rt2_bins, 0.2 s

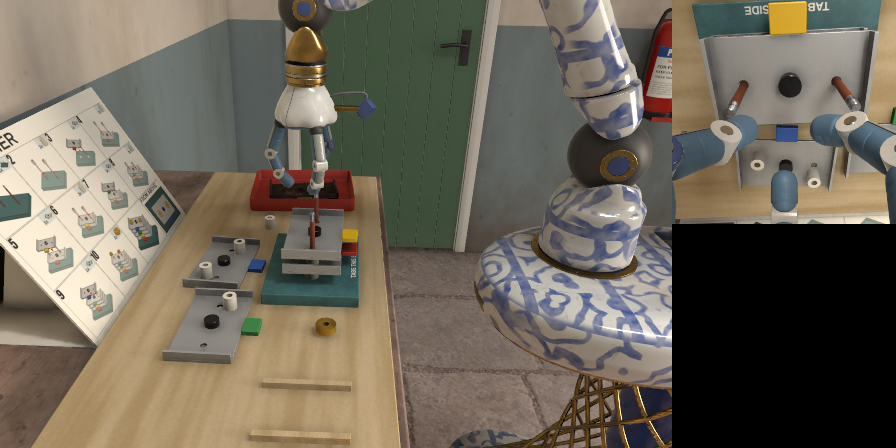R 511 -7 178, 0 0 -100, 54 84 0, 38, tips 0 -27 146, 23 14 147, -23 14 146. Base. Camera 440 758 487, 3 -89 -45, -100 -4 2

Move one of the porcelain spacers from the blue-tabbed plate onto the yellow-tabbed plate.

0 152 120 117 128 128 117 187 128 128 128 128 128 128 128 128 128 128 128 128
